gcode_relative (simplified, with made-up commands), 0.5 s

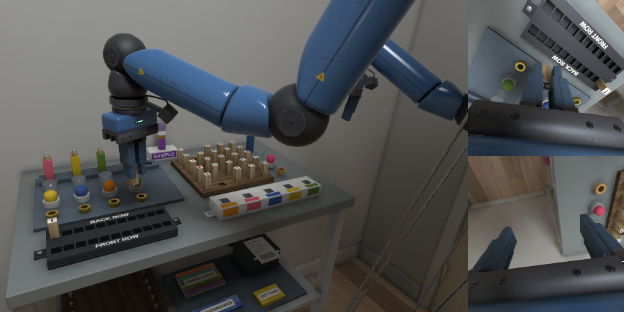R 455 -86 1028, 17 6 -98, -1 100 6, 94. L 422 504 972, 0 -1 -100, -44 90 -1, 14. Base. Camera -182 630 1255, 79 -47 -38, -49 -87 6

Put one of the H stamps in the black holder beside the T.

T2 G91 G1 X-17.1 Y110.0 Z-22.9 A-0.1 B0.1 C52.0 S0.3
